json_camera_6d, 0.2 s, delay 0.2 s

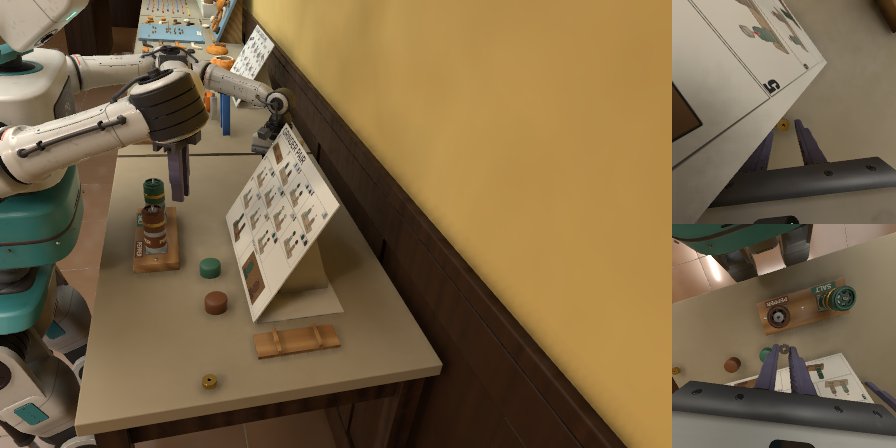R -336 -68 1071, -11 86 50, 12 -49 86, 19. L -172 -83 1375, -13 89 45, -97 -21 14, 40. Base. Camera 693, 11 -85 -51
{"right": {"position": [-0.336, -0.068, 1.071], "rotation": [-0.987, -0.153, 0.055, 0.124, -0.491, 0.862], "gripper": 0.019}, "left": {"position": [-0.172, -0.083, 1.375], "rotation": [-0.213, 0.417, -0.883, -0.969, -0.206, 0.137], "gripper": 0.040}, "base": [0.000, 0.000, 0.000]}

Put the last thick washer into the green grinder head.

{"right": {"position": [-0.406, -0.118, 1.139], "rotation": [-0.986, -0.156, 0.052, 0.123, -0.497, 0.859], "gripper": 0.015}, "left": {"position": [-0.172, -0.083, 1.375], "rotation": [-0.213, 0.417, -0.883, -0.969, -0.206, 0.137], "gripper": 0.040}, "base": [0.000, 0.000, 0.000]}
